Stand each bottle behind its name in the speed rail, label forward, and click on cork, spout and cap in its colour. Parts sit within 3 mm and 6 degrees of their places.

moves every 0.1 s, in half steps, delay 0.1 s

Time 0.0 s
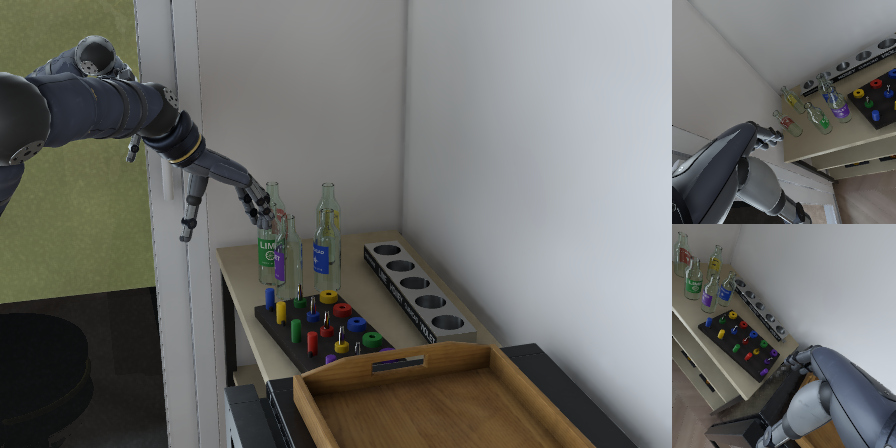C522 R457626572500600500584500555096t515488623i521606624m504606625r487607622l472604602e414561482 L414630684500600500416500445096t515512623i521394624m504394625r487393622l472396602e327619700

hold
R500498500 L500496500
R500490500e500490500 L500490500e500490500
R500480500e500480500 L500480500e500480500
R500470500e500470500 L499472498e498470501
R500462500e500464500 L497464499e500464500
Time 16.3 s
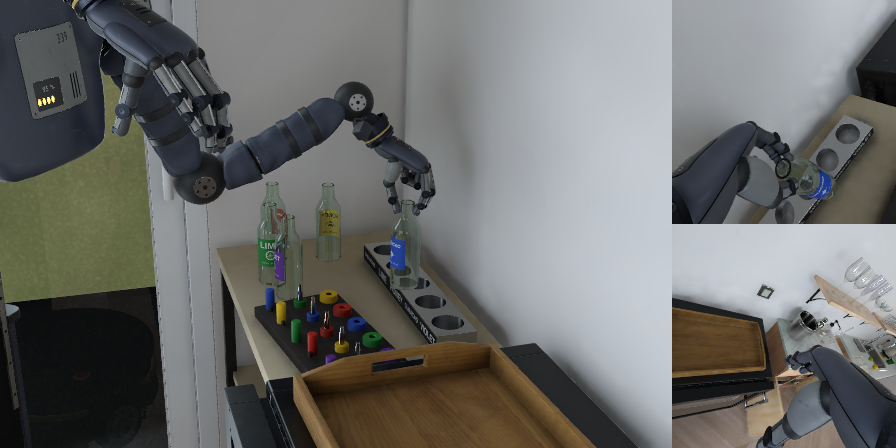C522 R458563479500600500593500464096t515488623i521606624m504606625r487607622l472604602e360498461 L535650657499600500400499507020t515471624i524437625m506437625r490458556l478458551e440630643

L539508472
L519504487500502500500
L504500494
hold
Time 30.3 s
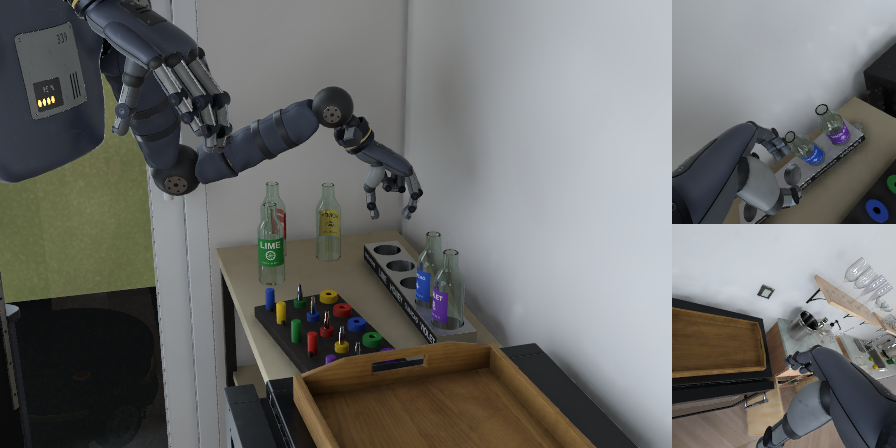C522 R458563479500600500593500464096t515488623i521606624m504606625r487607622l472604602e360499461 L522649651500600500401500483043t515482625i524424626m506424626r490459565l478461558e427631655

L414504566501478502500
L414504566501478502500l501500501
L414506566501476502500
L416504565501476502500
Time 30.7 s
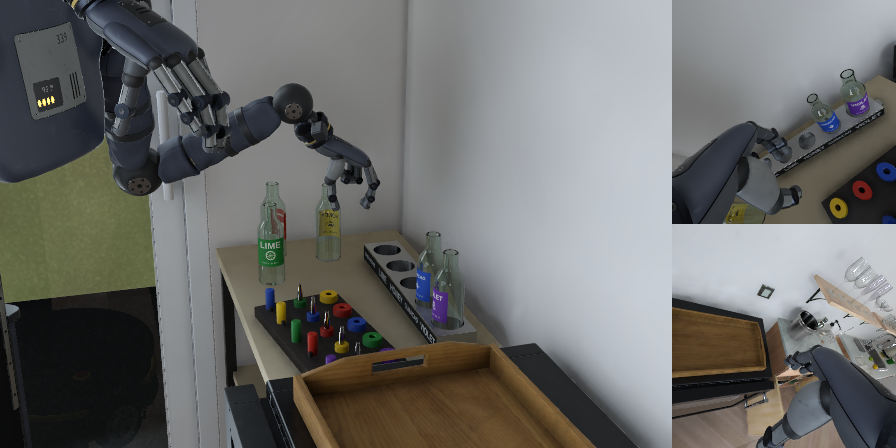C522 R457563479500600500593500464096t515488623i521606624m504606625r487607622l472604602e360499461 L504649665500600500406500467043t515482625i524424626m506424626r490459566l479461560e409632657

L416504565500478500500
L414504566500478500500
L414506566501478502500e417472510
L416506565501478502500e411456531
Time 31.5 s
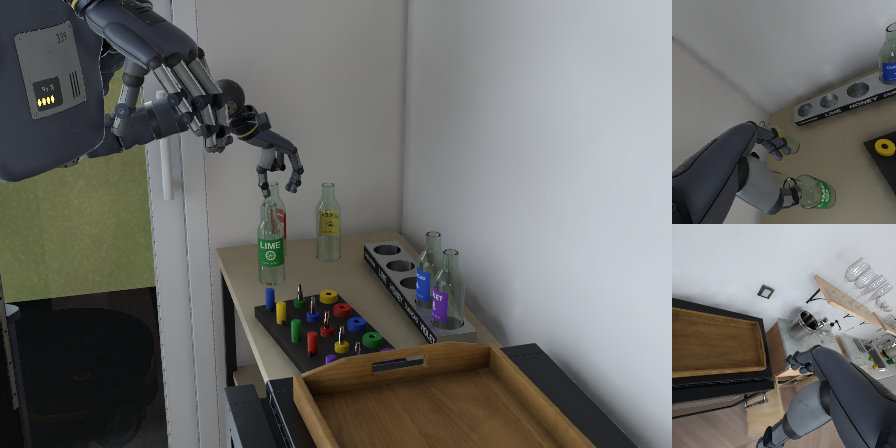C522 R457563479500600500593500465096t515488623i521606624m504606625r487607622l472604602e360498461 L469652692500600500421500439043t515482625i524424626m506424626r490459566l479461560e373620662

L485514511e481480513
L495506504
hold
hold
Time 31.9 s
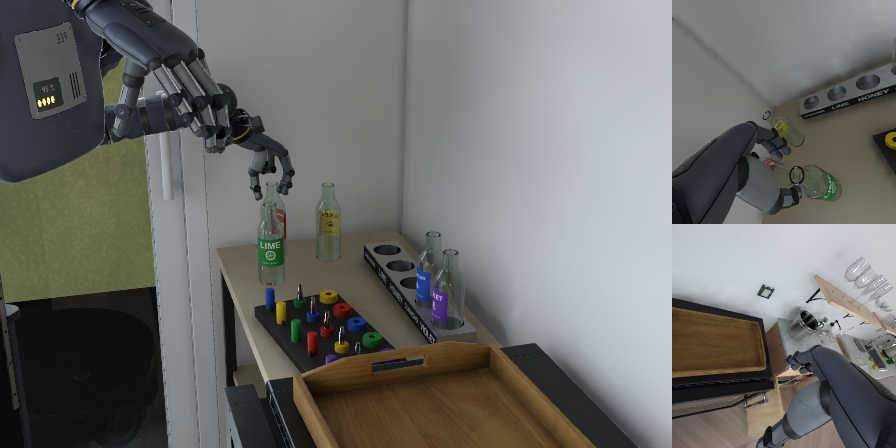C522 R458563479500600500593500464096t515488623i521606624m504606625r487607622l472604602e360499461 L466654695500600500423500437043t515482625i524424626m506424626r490459566l479461560e368614665

L499510498501500502500
L499520498
L499532498
L499538498t500495500i499505500m500505500
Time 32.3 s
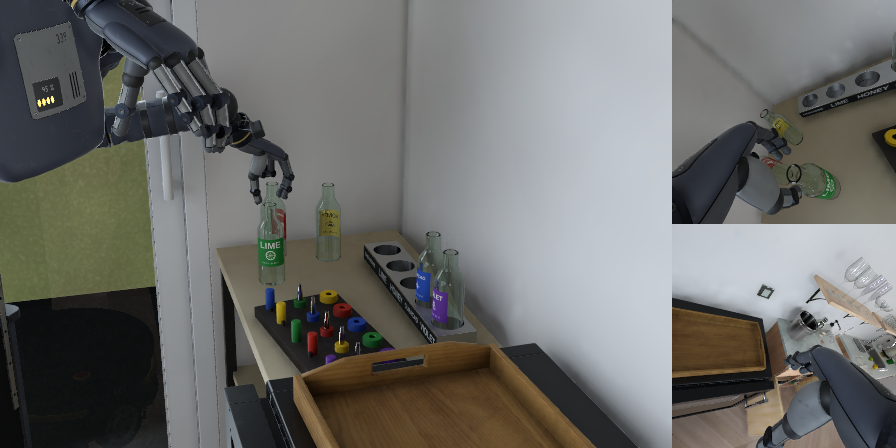C522 R457563479500600500593500464096t515488623i521606624m504606625r487607622l472604602e360499461 L466657694500600500423500437043t515482625i524424626m506424626r490459566l479461560e368615665

L499536498t500494500i499506500m500506500
L500526500i500506500m500506500
Lt499495500i500506500m500506500
L500504500t499495500i500506500m500506500
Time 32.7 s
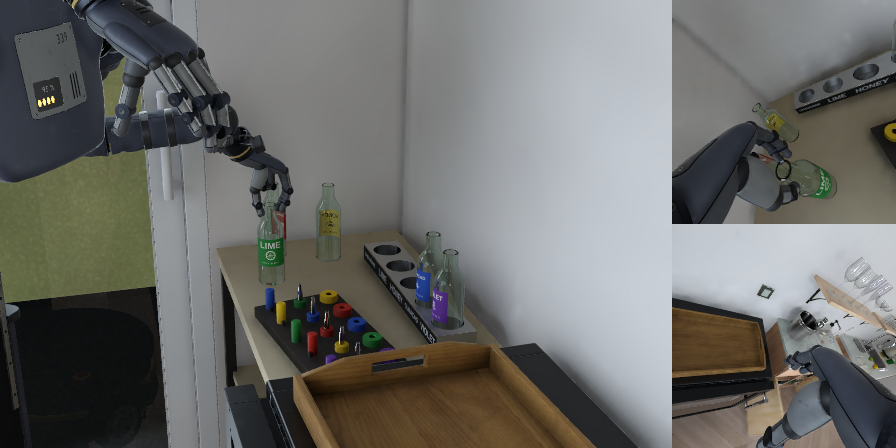C522 R458563479500600500593500464096t515488623i521606624m504606625r487607622l472604602e360499461 L466664694500600500423500437031t516477625i524431626m506430626r490459566l479461560e368617662

Lt500495500i500506500m500506500
Lt500494500i500506500m500506500
Lt500499500i500506500m500501500
Lt500495499i500502499m500502499
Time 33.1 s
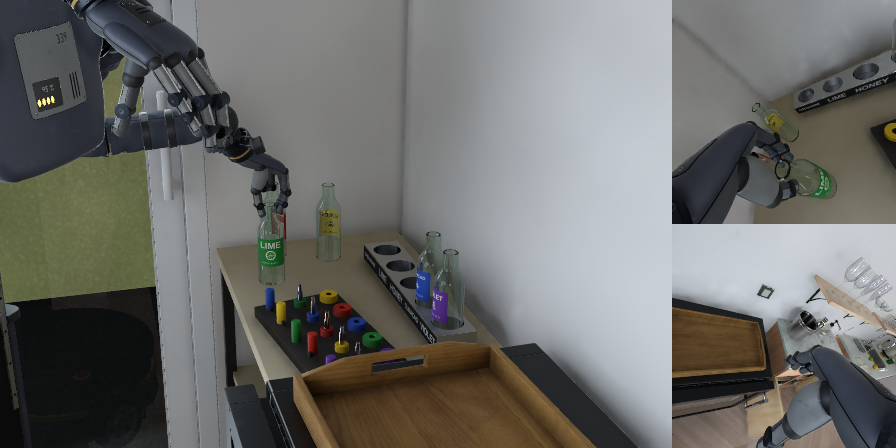C522 R457563479500600500593500464096t515488623i521606624m504606625r487607622l472604602e360498461 L466664694500600500423500437022t515474625i524437626m506436626r490459566l479461560e368617662

Lt501488496i499504498m500505497r500500498l500500498
Lt502481494i499506497m500508496r500500497
Lt502481494i498508497m500509496l500500497
Lr500500497
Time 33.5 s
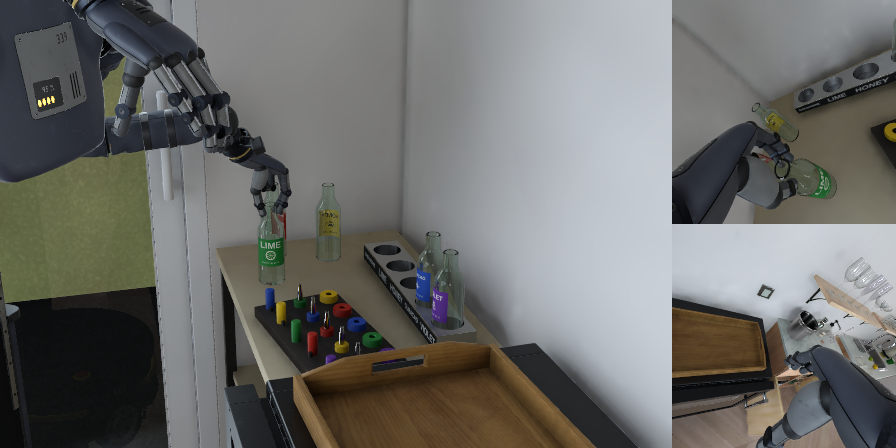C522 R458563479500600500593500464096t515488623i521606624m504606625r487607622l472604602e360499461 L466664694500600500423500437020t515471624i524437625m506436625r490459564l479461558e368617662

L500498500i498509498r500500497l501500498
L506488500l501499498
L517478501500502500500r500500497l501499498
L542472499502508499500
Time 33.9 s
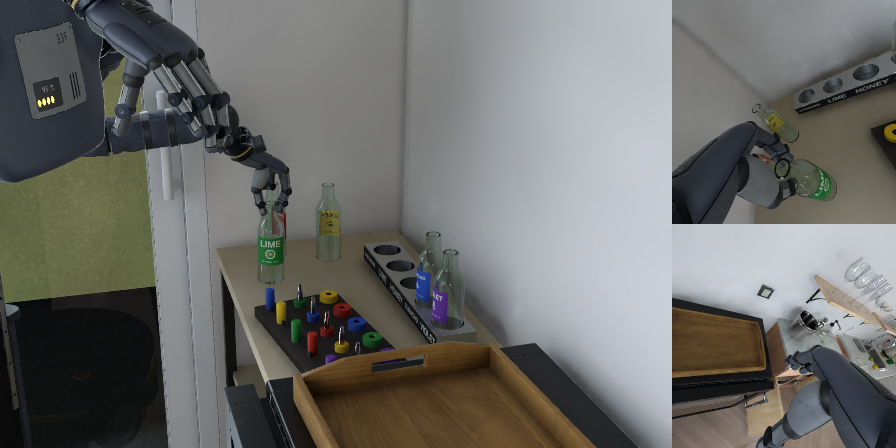C522 R457563479500600500593500464096t515488623i521606624m504606625r487607622l472604602e360499461 L467663694499600500423500437020t515471624i523437626m507436625r491460561l479460555e369617662

L566472497502512499500i499509497r500500497l500500498
L587474497500520500500
L596478498498528501500r499499497l500500498
L601480499500536500500
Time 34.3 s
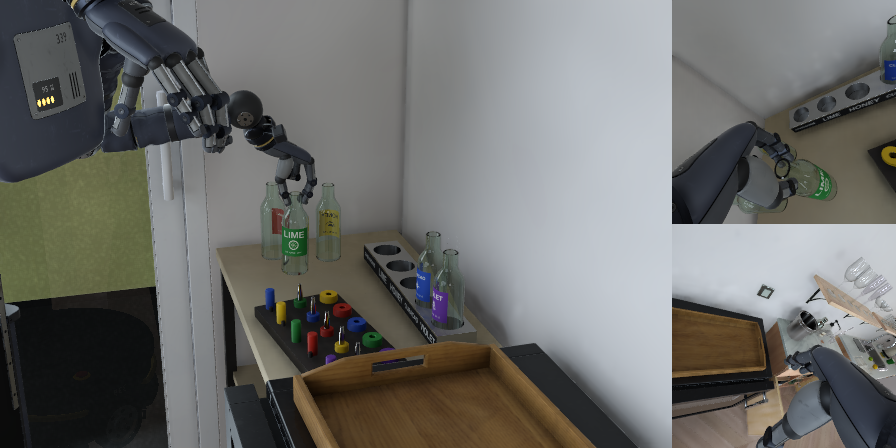C522 R457563479500600500593500464096t515488623i521606624m504606625r487607622l472604602e360499461 L482658694500600500416500446020t515471624i524437626m507436625r491460558l479460553e379618670

L600480497500544500500
L598480498500552500500m499509497r500499499l500499499
L596482496499558498500
L591484496499562498500
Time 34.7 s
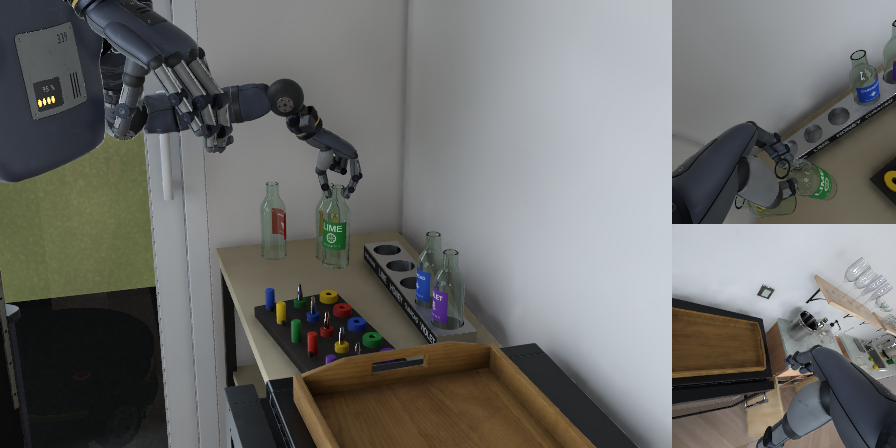C522 R458563479500600500593500464096t515488623i521606624m504606625r487607622l472604602e360499461 L503654693499600501403499478020t515471624i524437626m506436625r490459556l479459552e398612684

L584486498500562500500r500498499
L577488498500564500500
L573490497497564499500
L566492497497560499500
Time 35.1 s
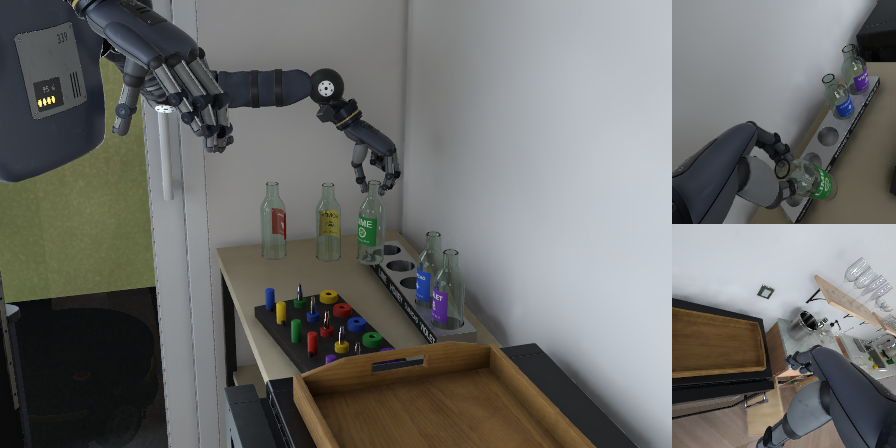C522 R458563479500600500593500464096t515488623i521606624m504606625r487607622l472604602e360499461 L520652693498600501403498524020t515471624i524437626m506437626r490457556l478458551e417601694

L558496498499554498500
L544500500499542498500
L532504500499528498500
L515502499499514498500
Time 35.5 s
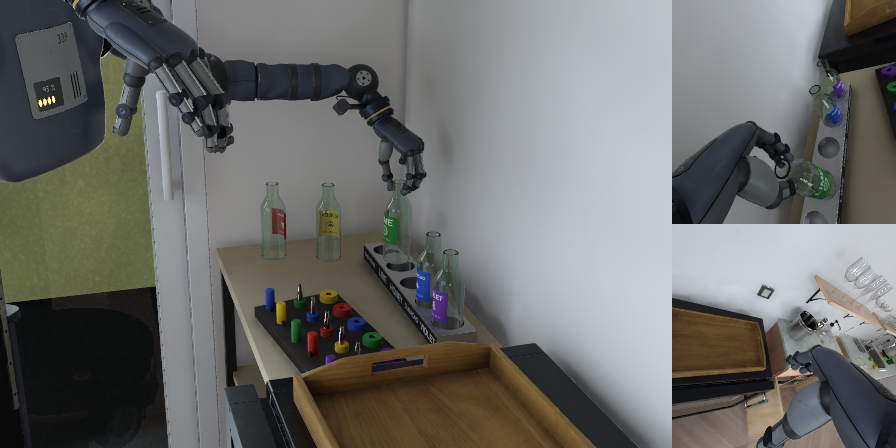C522 R458563479500600500593500464096t515488623i521606624m504606625r487607622l472604602e360499461 L532651693499600500417499556020t515471624i524437626m506437626r490457556l478458551e436596692

L504500499500506500500
hold
hold
hold
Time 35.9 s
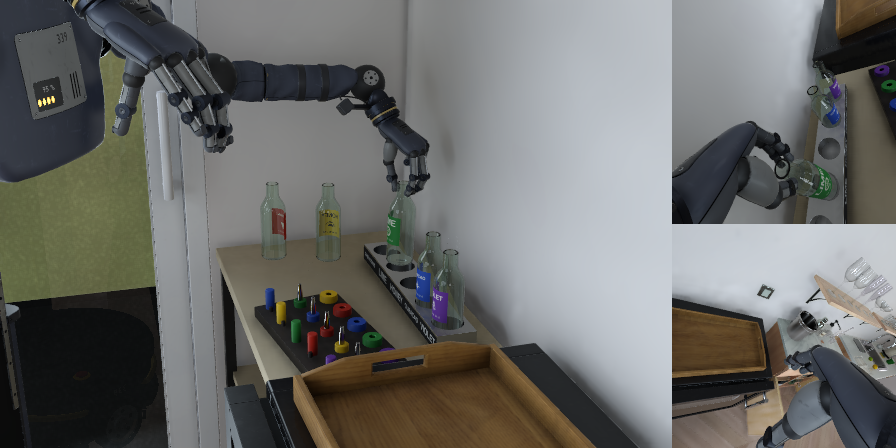C522 R458563479500600500593500464096t515488623i521606624m504606625r487607622l472604602e360498461 L533652692499600500420499560020t515471624i524437626m506437626r490457556l478458551e440596691

L501502497501496497500
L504506499
L504508499499496498500
L504508499499496498500
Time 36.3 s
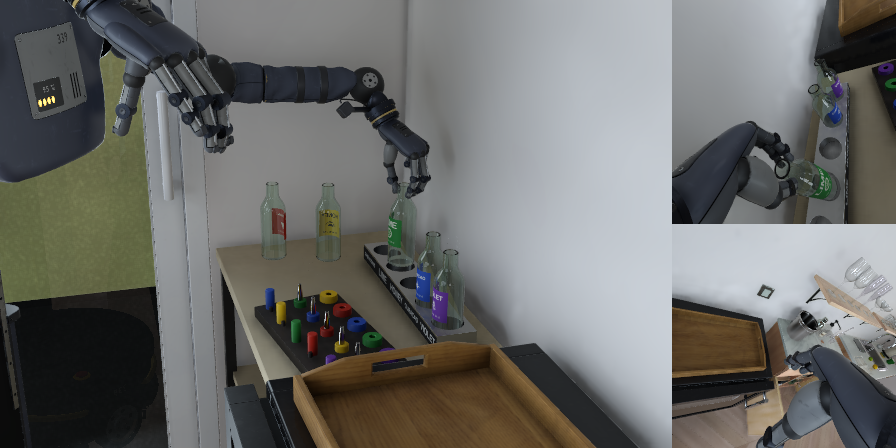C522 R458563479500600500593500464096t515488623i521606624m504606625r487607622l472604602e360499461 L534653692500600501419500558020t515471624i524437626m506437626r490457556l478458551e439597691

L502510499
L500510500
L499510498
L499510498
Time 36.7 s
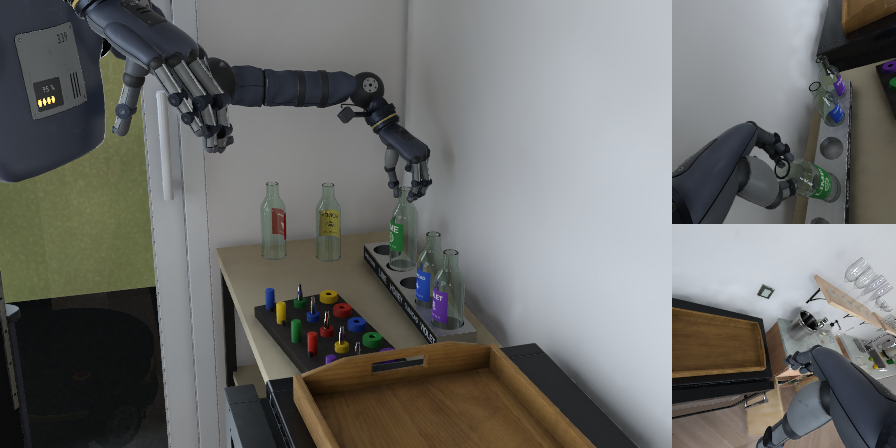C522 R458563479500600500593500464096t515488623i521606624m504606625r487607622l472604602e360499461 L534655692501600500418500557020t515471624i524437626m506437626r490457556l478458551e440598690

L498510501
L498510501
L498510501
L498508501
